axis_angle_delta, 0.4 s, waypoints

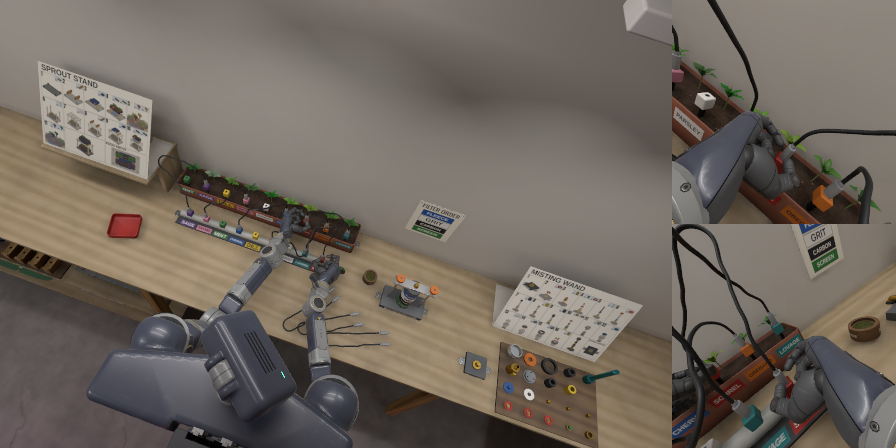R 642 -53 64, 72 57 -40, 65 -76 9, 12, tips 18 27 107, 18 65 108, 7 44 65, -10 42 58, -21 41 52. L 750 58 117, 70 -64 -31, -70 -71 -9, 12, tips 20 -27 106, 18 -64 108, 6 -44 66, -10 -42 58, -22 -40 53. Base. Camera -70 -116 1471, 53 4 -85, 30 -94 15

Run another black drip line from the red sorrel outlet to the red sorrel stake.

right position: -6.3 -3.5 1.0; rotation: -0.24 0.51 0.83 1.7; gripper: 1.2; thumb: 0.0 0.0 0.0; index: 0.0 0.2 0.0; middle: 0.0 0.0 0.8; ring: 0.0 -0.1 0.8; little: 0.0 -0.1 0.6
left position: -0.6 0.5 9.1; rotation: -0.47 -0.65 -0.59 0.2; gripper: 1.2; thumb: -0.2 0.0 0.0; index: 0.0 -0.3 0.0; middle: 0.0 0.0 0.8; ring: 0.0 0.1 0.7; little: 0.0 0.1 0.5
base: 0.0 0.0 0.0
